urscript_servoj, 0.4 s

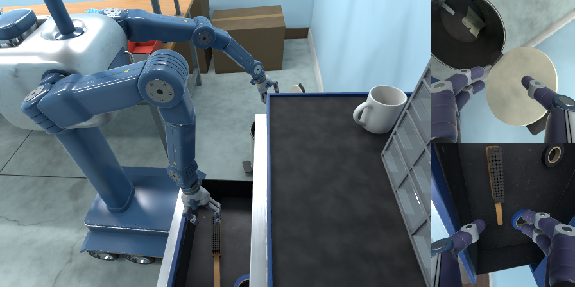R joints 110 -2 119 31 25 -34, 433 -270 629, 21 -22 -95, 97 12 19, 54, tips 0 -36 145, 12 36 147, -12 35 147. L joints 78 22 39 -157 11 14, 677 484 559, 44 17 -88, 48 79 39, 55, tips 0 37 146, 12 -36 147, -12 -36 147. Torso joints 633. Camera 612 -705 1510, -16 66 -74, 99 12 -10
servoj([1.9234, -0.0310, 2.0701, 0.5410, 0.4349, -0.5877]) # right
rq_move(145) # right
set_thumb([0.000, -0.036, 0.145]) # right
set_index([0.012, 0.036, 0.147]) # right
set_middle([-0.012, 0.035, 0.147]) # right
servoj([1.3604, 0.3808, 0.6883, -2.7433, 0.1906, 0.2444]) # left
rq_move(143) # left
set_thumb([0.000, 0.037, 0.146]) # left
set_index([0.012, -0.036, 0.147]) # left
set_middle([-0.012, -0.036, 0.147]) # left
set_torso([0.633])

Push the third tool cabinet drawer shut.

servoj([1.8558, 0.0764, 2.2978, 0.2489, 0.7261, -0.3314]) # right
rq_move(144) # right
set_middle([-0.012, 0.036, 0.147]) # right
servoj([1.3609, 0.3812, 0.6888, -2.7462, 0.1899, 0.2474]) # left
rq_move(142) # left
